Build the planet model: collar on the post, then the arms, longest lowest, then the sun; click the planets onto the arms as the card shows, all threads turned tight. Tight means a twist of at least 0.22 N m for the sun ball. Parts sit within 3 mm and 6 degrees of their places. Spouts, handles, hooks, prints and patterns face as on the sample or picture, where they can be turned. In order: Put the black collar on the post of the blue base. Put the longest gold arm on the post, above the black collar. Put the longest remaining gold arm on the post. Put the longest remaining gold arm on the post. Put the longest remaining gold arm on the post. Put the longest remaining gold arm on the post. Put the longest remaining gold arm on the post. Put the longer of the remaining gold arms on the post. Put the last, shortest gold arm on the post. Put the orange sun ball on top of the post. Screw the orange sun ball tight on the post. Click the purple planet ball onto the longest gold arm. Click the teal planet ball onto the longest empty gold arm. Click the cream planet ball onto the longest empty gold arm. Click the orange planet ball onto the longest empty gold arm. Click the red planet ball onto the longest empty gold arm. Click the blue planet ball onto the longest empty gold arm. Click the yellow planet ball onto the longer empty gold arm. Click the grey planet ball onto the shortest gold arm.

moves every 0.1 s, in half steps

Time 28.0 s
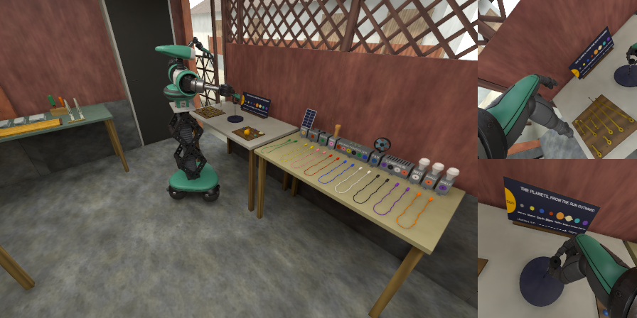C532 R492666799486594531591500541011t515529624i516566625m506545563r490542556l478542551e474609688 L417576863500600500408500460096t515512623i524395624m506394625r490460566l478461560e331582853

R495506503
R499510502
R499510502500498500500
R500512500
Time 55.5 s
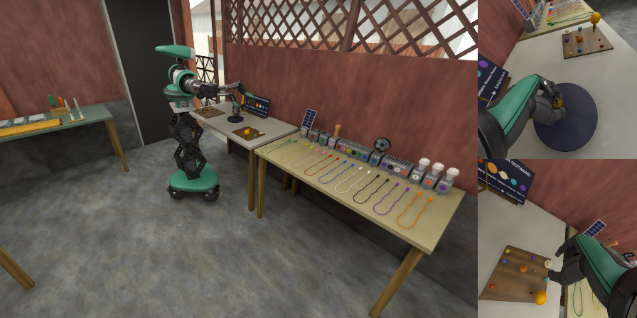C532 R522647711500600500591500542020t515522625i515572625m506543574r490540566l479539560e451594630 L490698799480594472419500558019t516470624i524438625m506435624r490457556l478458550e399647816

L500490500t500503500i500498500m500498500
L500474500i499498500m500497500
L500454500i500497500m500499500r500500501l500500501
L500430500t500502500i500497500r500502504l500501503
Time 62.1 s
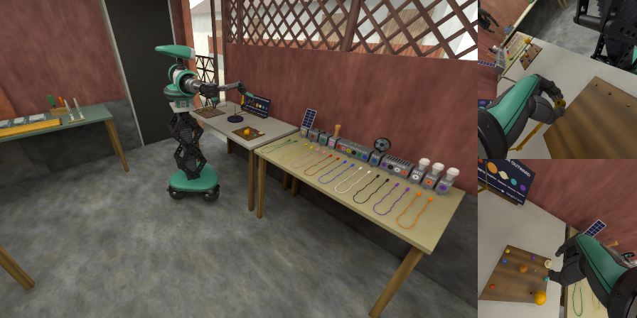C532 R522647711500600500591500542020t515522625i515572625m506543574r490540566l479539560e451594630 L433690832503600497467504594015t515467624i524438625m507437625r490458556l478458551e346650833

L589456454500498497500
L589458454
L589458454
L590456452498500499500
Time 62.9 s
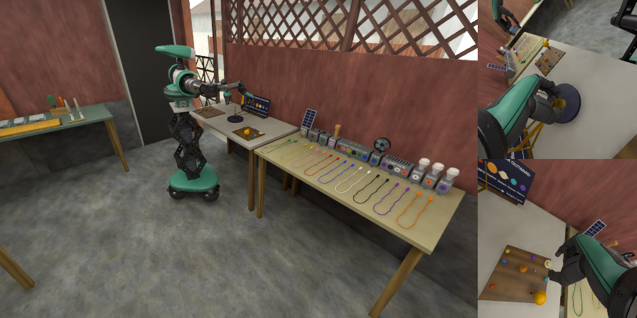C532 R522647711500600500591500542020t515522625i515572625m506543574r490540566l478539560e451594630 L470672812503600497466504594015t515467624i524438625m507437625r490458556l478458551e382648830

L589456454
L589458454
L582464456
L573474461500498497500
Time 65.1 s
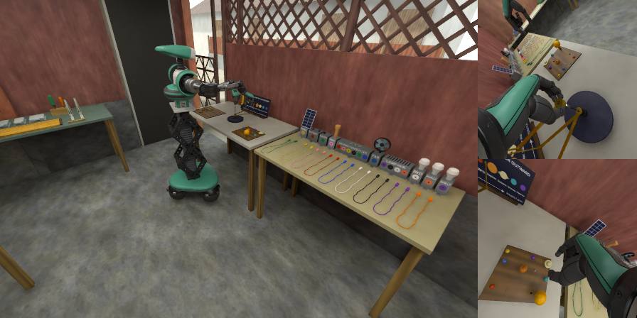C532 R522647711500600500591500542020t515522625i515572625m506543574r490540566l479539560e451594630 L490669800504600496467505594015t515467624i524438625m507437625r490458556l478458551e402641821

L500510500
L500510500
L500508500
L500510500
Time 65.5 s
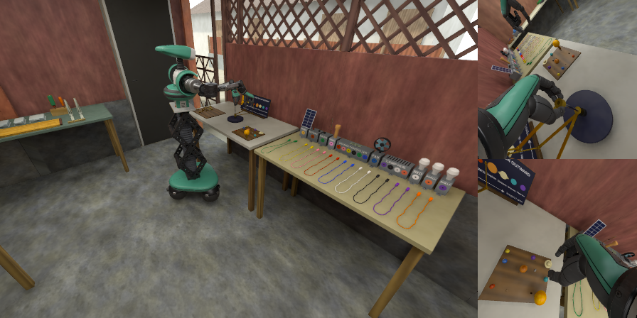C532 R522647711500600500591500542020t515522625i515572625m506543574r490540566l479539560e451594630 L490671800504600496467505594015t515467624i524438625m507437625r490458556l478458551e402641821

L498510499
L500512500
L500508500
hold
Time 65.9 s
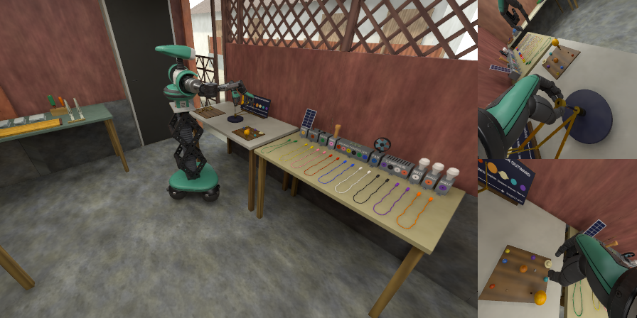C532 R522647711500600500591500542020t515522625i515572625m506543574r490540566l478539560e451594630 L490674800504600496467505594015t515467624i524438625m507437625r490458556l478458551e402642820

hold
hold
hold
L503518503498500512500t502478492i498511497m499512495r500499499
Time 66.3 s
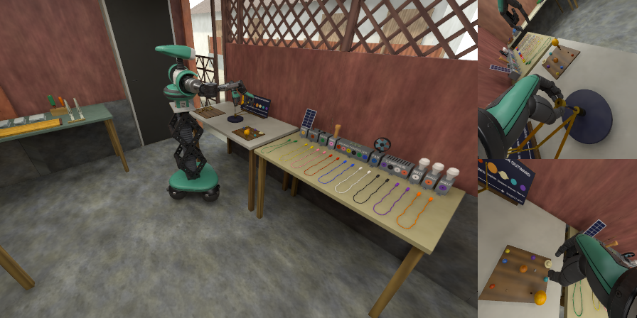C532 R522647711500600500591500542020t515522625i515572625m506543574r490540566l479539560e451594630 L490674799504600496467505594015t515467624i524438625m507437625r490458556l478458551e402642820

L506540502497500523500t502481493i498509497m499511495
L506554502496502530500t502483494m499510496
L506560502495502532500t501484495i498509497m499509496
L506562502495500525500t500485495i499508497
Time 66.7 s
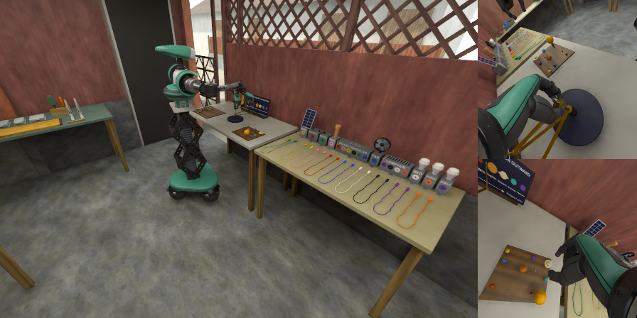C532 R522647711500600500591500541020t515522625i515572625m506543574r490540566l479539560e451594630 L490683799485599493467502595015t516467624i524437625m506438625r490457556l478458551e411635816

L503562503497498516500t500486495m500508497
L500554503501498508500m500507497
L500542503t499486496
L500526503t499487496i498507498
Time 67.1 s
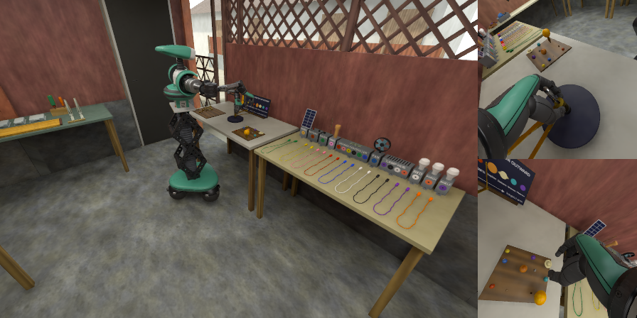C532 R522647711500600500591500542020t515522625i515572625m506543574r490540566l479539560e451594630 L490694799477597492467500594015t516467624i524437625m506438625r490457556l478458551e419627810

L499510502500500500500m500507498
Lm500506498
hold
hold
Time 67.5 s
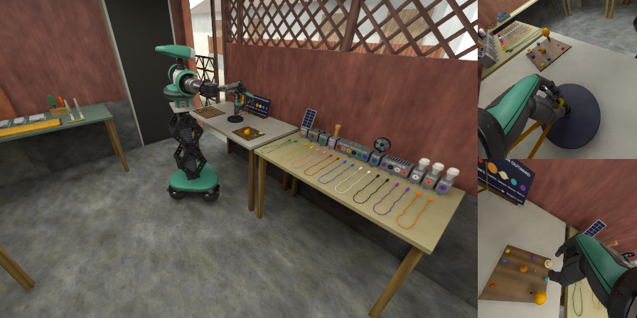C532 R522647711500600500591500542020t515522625i515572625m506543574r490540566l479539560e451594630 L490694799477597491467501594015t516468624i524437625m506438624r490457556l478458551e420626809

hold
L499504502t500490497i499506499m500505499
Lt500497499i500502499m500502499
L499502502t500501500i500499500m500499500
L499500502t500501500i500499500m500499500
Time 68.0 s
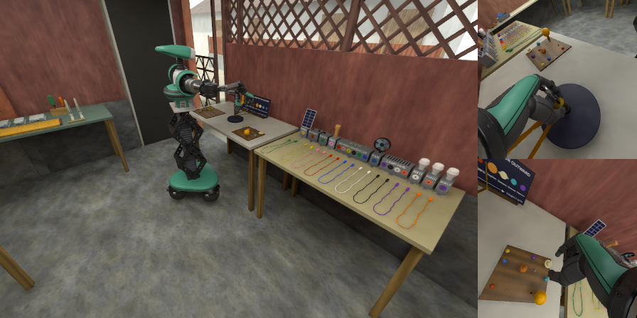C532 R522647711500600500591500542020t515522625i515572625m506543574r490540566l479539560e451594630 L490694799477597492467500594018t516469624i524436625m505437624r490457556l478458551e419626809

L499496502t500502500i500498500m500498500
L499486502t500502500i500498500m500498500
L499464502t500503500i500497500m500497500
L500440500
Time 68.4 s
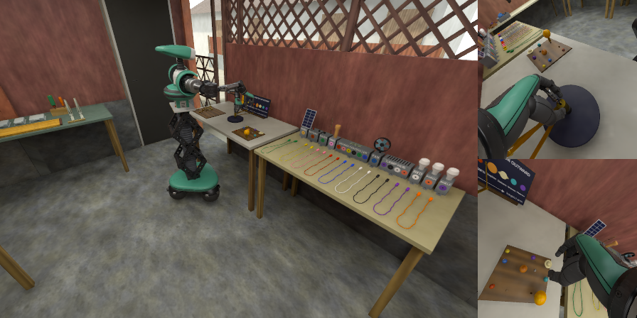C532 R522647711500600500591500542020t515522625i515572625m506543574r490540566l478539560e451594630 L490691800477597492467500594022t516471624i524433625m505434625r490457556l478458551e417628811

L498416499t500502500i500499500r500501501l500501501
L498398499t500502500m500499500r500501502
L495390503t499502500m501499500r500502506l501502505e489490535
L488386508r500501504l501501504e488478547
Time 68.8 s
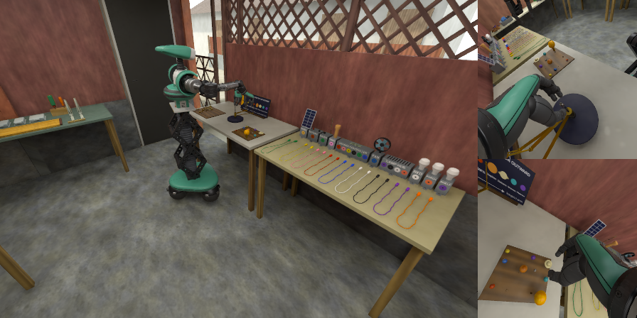C532 R522647711500600500591500542020t515522625i515572625m506543574r490540566l479539560e451594630 L490669800478597492467500594026t515474624i524432625m506432625r490459560l478460554e414630817

L471394520i500499500l500500504e477484554
L455404533498500499500m500499500r500502503l500501504e467496550
L434432549500500497500r500502503l501501504e445508561
L418456560499498494500t500501500r500501503e423506579
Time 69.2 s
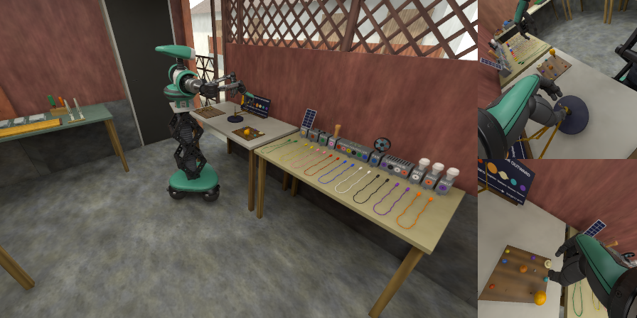C532 R522647711500600500591500542020t515522625i515572625m506543574r490540566l479539560e451594630 L482653806479598492466500594028t515474624i524431625m506432625r490461563l478461558e407628828

L409488565r500500502e407508579
L408512569498498496500
L409530568500498497500r500499502
L412536567501498496500
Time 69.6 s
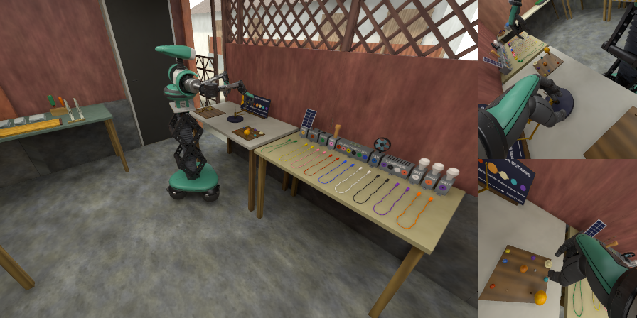C532 R522647711500600500591500542020t515522625i515572625m506543574r490540566l479539560e451594630 L461654822484598492465501594029t515475624i524431625m506431625r490460565l479461559e387632842

L413540566501498496500
L413540566501498496500
L413540566501498496500
L413538566501498496500
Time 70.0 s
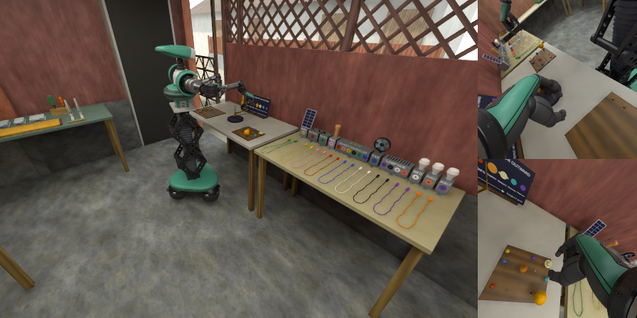C532 R522647711500600500591500542020t515522625i515572625m506543574r490540566l479539560e451594630 L443663835488599493463502593029t515475624i524431625m506431625r490460566l479461559e366633848

L413538566501498496500
L413538566501498496500
L414538564501500496500
L414540564501500496500
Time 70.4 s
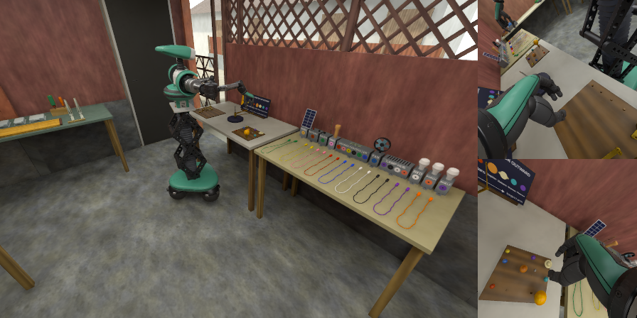C532 R522647711500600500591500542020t515522625i515572625m506543574r490540566l479539560e451594630 L425671849492599493462504592029t515475624i524431625m506431625r490460566l479461559e347628850

L414540564501498496500
L414538564501498496500e438458501
L416538566501498496500
L416540566501498496500
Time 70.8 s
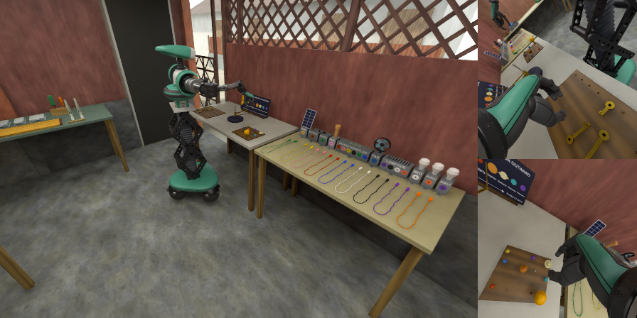C532 R522647711500600500591500542020t515522625i515572625m506543574r490540566l479539560e451594630 L410678861496600493460505592029t515475624i524431625m506431625r490460566l479461559e333620850

L415546563501498496500
L422552558
L441566545501500498500
L460576530
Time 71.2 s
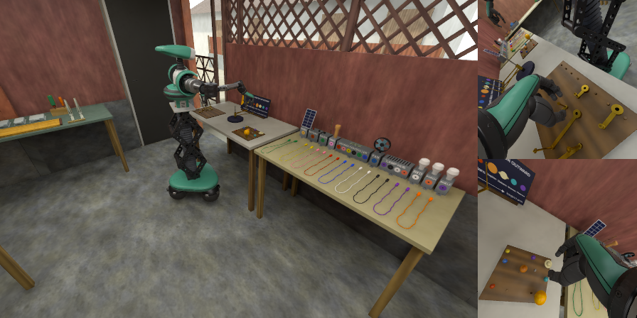C532 R522647711500600500591500542020t515522625i515572625m506543574r490540566l479539560e451594630 L393691873499600493459506591029t515475624i524431625m506431625r490460566l479461559e329622848

L480570515
L493550505
L500526500
hold
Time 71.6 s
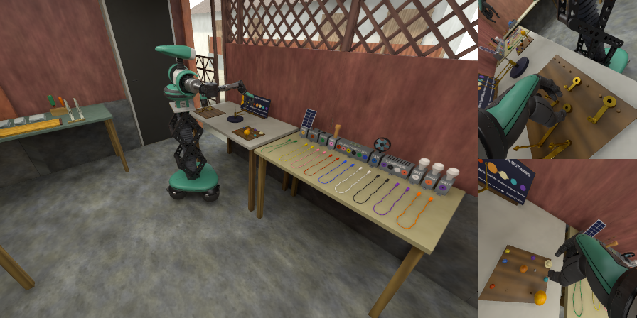C532 R522647711500600500591500542020t515522625i515572625m506543574r490540566l479539560e451594630 L392700874499600493460506591029t515475624i524431625m506431625r490460566l479461559e331627846

hold
hold
L500500500
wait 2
L500524503501498498500
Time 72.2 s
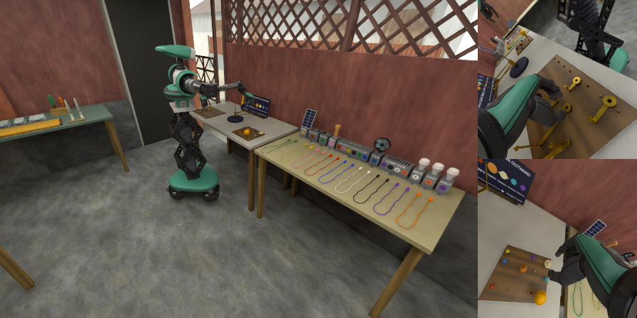C532 R522647711500600500591500542020t515522625i515572625m506543574r490540566l479539560e451594630 L392701874499600494460505591029t515475624i524431625m506431625r490460566l479461559e331627846

L499546504500496497500
L499552504
L499542504
L499524502
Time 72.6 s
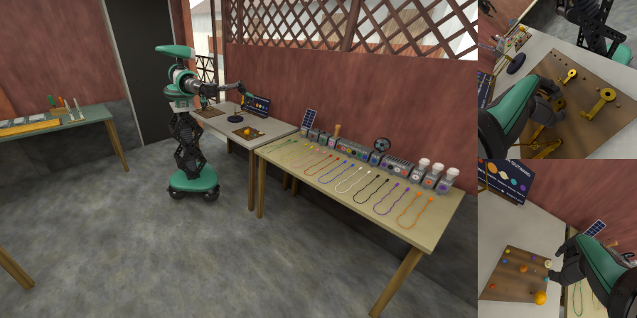C532 R522647711500600500591500542020t515522625i515572625m506543574r490540566l479539560e451594630 L392710875500600493458506591029t515475624i524431625m506431625r490460566l479461559e335632845

L500508500
hold
Lt500499500i500502500m500502500
Lt500493500i500508500m500507500
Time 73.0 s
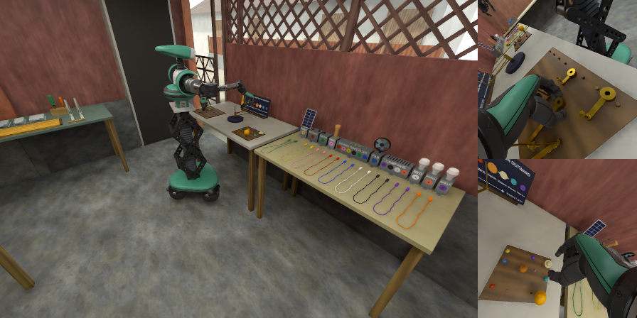C532 R522647711500600500591500542020t515522625i515572625m506543574r490540566l479539560e451594630 L392711875500600494458506591028t515475624i524432625m506432625r490460566l479461559e336633845

Lt500490500i500511500m500511500
Lt500490500i499507500
Lt500501500i499501500m500499500
Lt501492497i499504498m500502498r500500499l500500499
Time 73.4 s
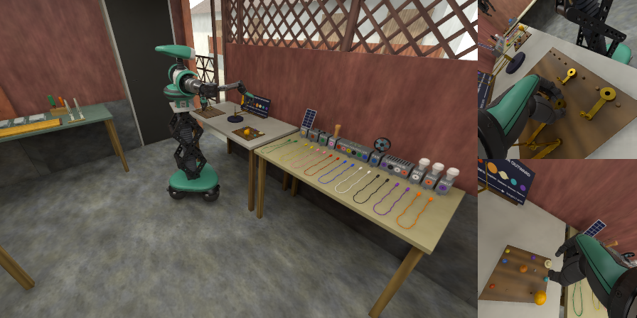C532 R522647711500600500591500542020t515522625i515572625m506543574r490540566l479539560e451594630 L392710875500600494458506591018t515471625i524438626m506438626r490460566l479461559e335632845

Lt502482494i498509497m499507496r500500497l500500498
Lt503475491i498512496m499511495l501500497
Lt502477492r500500497
Lt502477492i498513496m500511496r500500497l501499497
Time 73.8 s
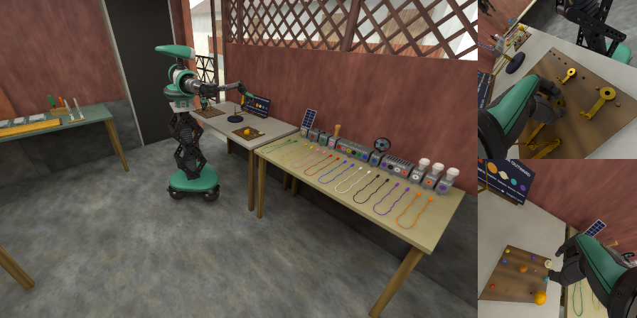C532 R522647711500600500591500542020t515522625i515572625m506543574r490540566l479539560e451594630 L392711875500600494458506591015t515468624i524438625m505439624r490460563l479461557e335633845

hold
Lr500500497l500500498
Li498513495r500500497l500500498
L500496500
